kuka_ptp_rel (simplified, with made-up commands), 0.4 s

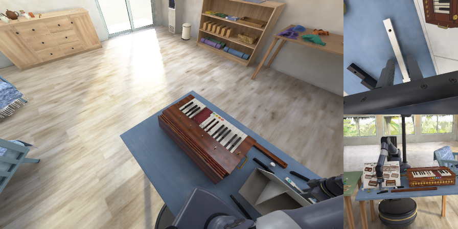R joints 34 62 74 0 44 -105, 490 -293 18, 0 0 -100, -94 34 0, 28. Torso joints 495. Base. Camera 2 199 775, 50 38 -78, 61 -79 0

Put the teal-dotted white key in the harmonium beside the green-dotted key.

PTP_REL {A1 0.05, A2 0.11, A3 0.00, A4 -0.03, A5 -0.02, A6 -0.03}
GRIP(0.0)
